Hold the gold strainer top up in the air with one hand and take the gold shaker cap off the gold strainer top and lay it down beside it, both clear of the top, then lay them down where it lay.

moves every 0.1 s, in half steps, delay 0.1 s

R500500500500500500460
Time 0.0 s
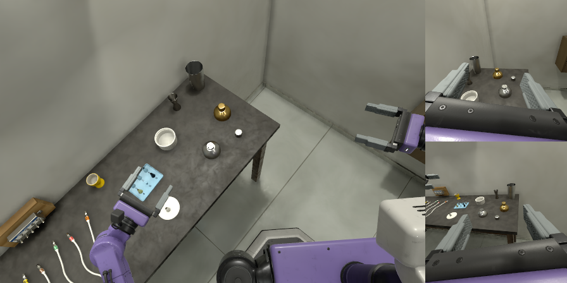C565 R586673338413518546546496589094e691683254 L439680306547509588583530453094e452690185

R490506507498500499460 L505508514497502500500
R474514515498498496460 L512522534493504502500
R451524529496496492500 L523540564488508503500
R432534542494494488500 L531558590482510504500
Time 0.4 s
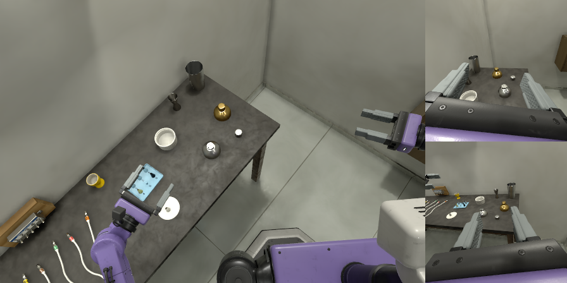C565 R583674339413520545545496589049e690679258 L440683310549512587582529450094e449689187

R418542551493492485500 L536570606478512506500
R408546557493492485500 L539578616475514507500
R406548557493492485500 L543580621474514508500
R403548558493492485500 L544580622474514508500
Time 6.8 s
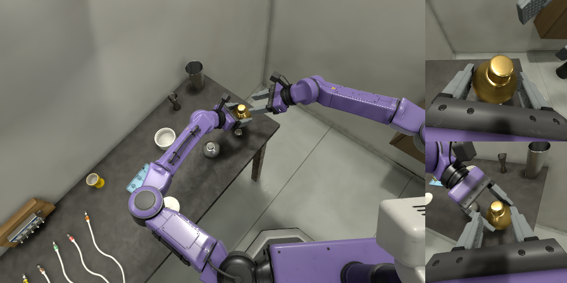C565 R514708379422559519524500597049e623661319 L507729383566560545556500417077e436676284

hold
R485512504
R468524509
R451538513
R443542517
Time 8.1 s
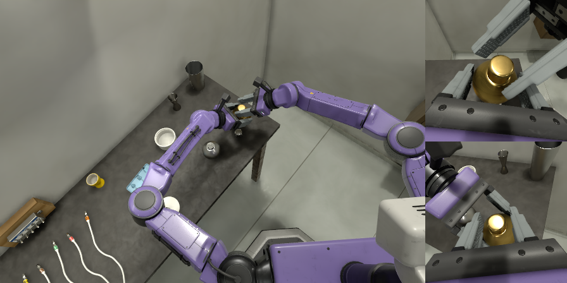C565 R502718382422559519524500597049e609671320 L507729383566560545556500417077e436676284

R500500500500500500460
R500500500500500500460
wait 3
R501500498500500500465
hold
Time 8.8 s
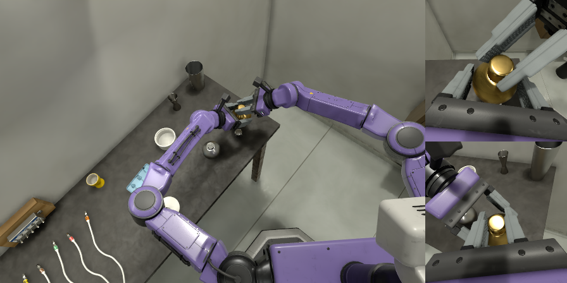C565 R502718382422559519524500597031e609671320 L507729383566560545556500417077e436676284

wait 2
R500494500
R500486500
R500476500
R503468500e504476495
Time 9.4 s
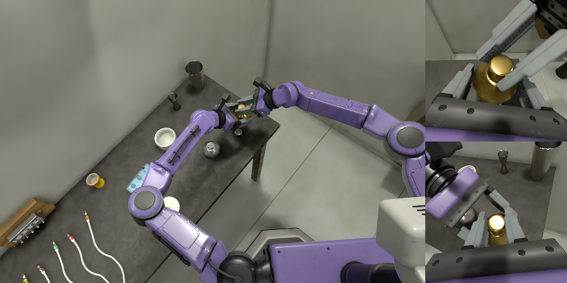C565 R502717382422560519524500597031e609670320 L507728383566559545556500417077e436676284

R512462497
R522460494
R537470490
R542478486
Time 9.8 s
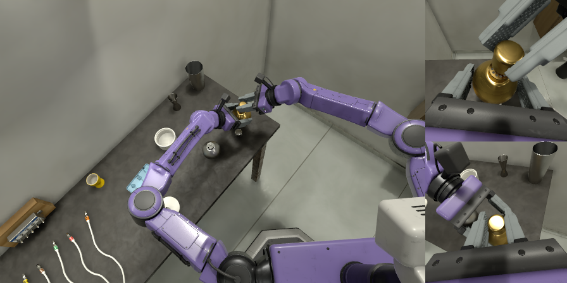C565 R504711382422559519524500597031e612665320 L507729383566560545556500417077e436676284

R541486488
R533490492
R521496495
R510498497
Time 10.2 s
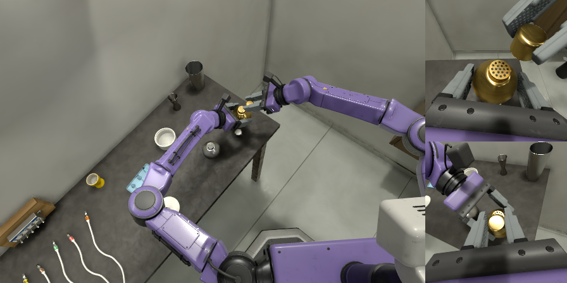C565 R510709380422559519524500597031e618663319 L507729383566560545556500417077e436676284

hold
hold
hold
R499520512500506500500 L486508512
R498544523500514500500 L471518529
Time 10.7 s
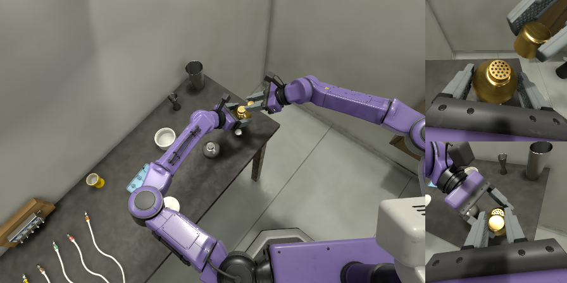C565 R510709381422559519524500597031e619663319 L507729383566560545556500417077e436676284

R494576538500524500500 L451532546
R493598550500530500500 L438542561
R491612556500534500500 L427550568
R493618560501536498500 L426554570
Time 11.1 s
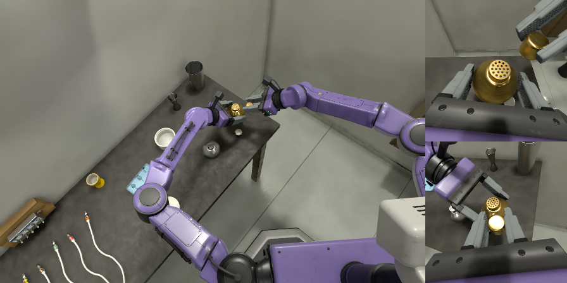C565 R509723387425559529537501593031e614668320 L498735391566560545556499417077e439681288

R494620555503536500500 L433560565
R496618546503532500500 L442564554
R498612533502524501500 L459568539
R499600522500516500500e453564493 L472568524
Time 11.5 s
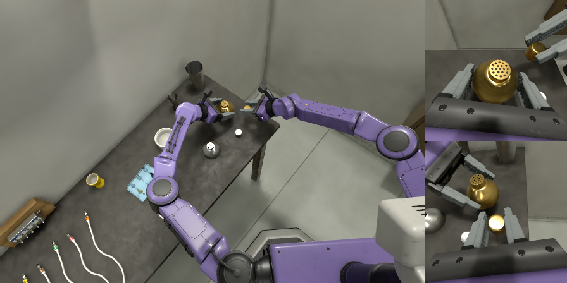C565 R508741395431559542552500585031e604677320 L488745400567560545556499417077e446688295

R501580513e467556491 L486558512e527542515
R501560506 L494546505
R499538502 L499530502
R500522500 L500518500
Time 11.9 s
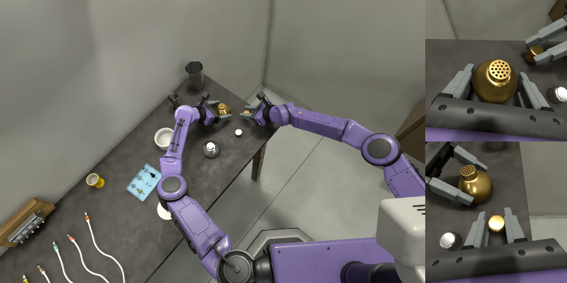C565 R508752397433560544555500583031e600685319 L486753402566560545556500417077e450694297

R500510500 L500508500
hold
hold
hold
R500502500500500500518 L500502500500502500517
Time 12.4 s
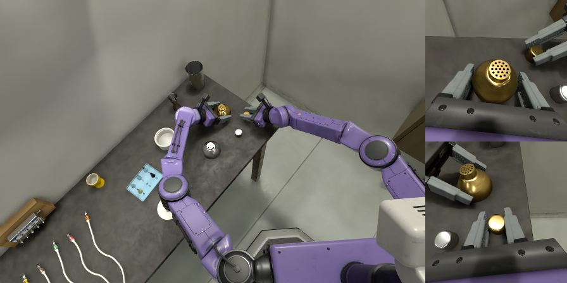C565 R508753397433560544555500583031e600687318 L486754402566560545557500418077e450695297

hold
hold
hold
R506492495500500500540 L494492495
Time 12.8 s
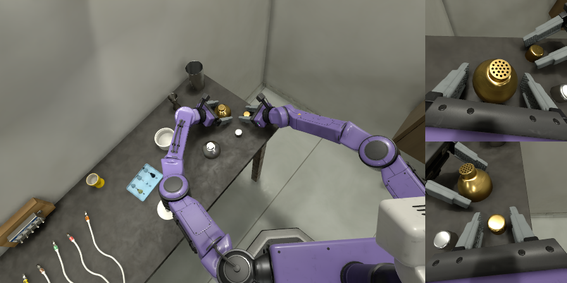C565 R508754397433560544555500583049e599687318 L486754402567559545556500417094e450695298

R517482487500500500540 L482482487
R532464477500500500516 L467464478
R547446467 L454446468
R560426459 L444424461
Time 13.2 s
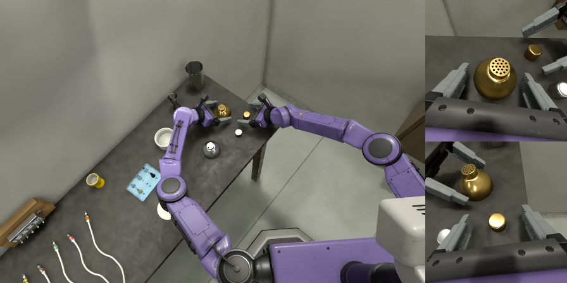C565 R511751395433559545555500583094e604678320 L484751400567560545556500417094e446692294

R565410456500500500500 L438408457
R565404456 L438402457
R561406458 L442404460500500500500
R549420464 L452420467
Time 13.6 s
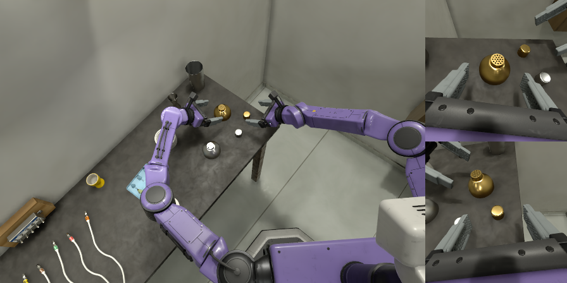C565 R520737389433559545556499583094e614659318 L474738394566559545556500417094e437684286

R537438473 L465440477
R522460484 L476462485
L488480493
R504492498
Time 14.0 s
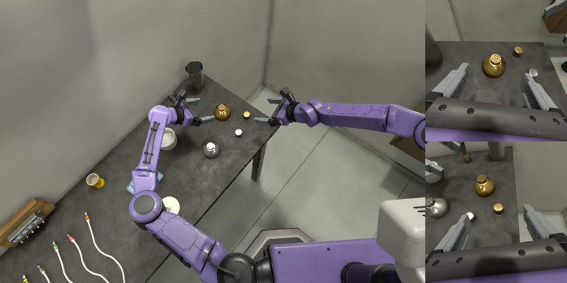C565 R526728384433559545556500583094e619650315 L469728390566560545556500417094e434681282

hold
hold
hold
hold
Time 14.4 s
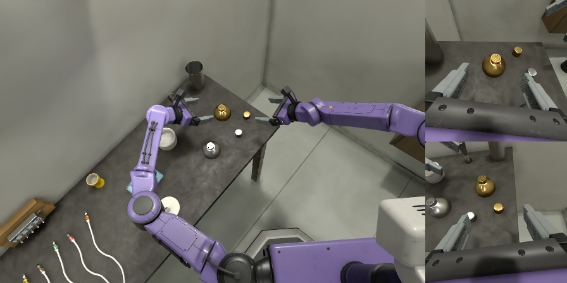C565 R526727384433559545555500583094e619650315 L468728390566560545556500417094e434681282

hold
hold
hold
hold
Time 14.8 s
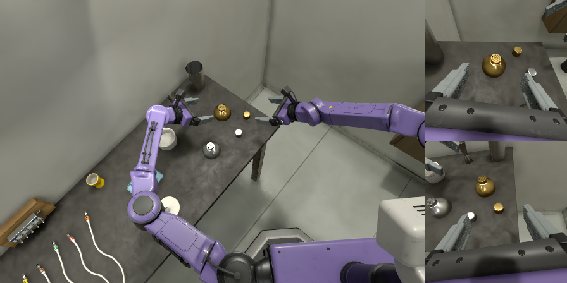C565 R526727384433559545555500583094e619650315 L468728390566560545556500417094e434681282

hold
hold
hold
hold
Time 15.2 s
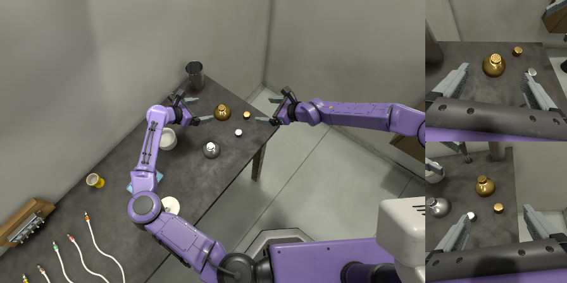C565 R526727384433559545555500583094e619650315 L468728390566560545556500417094e434681282

done
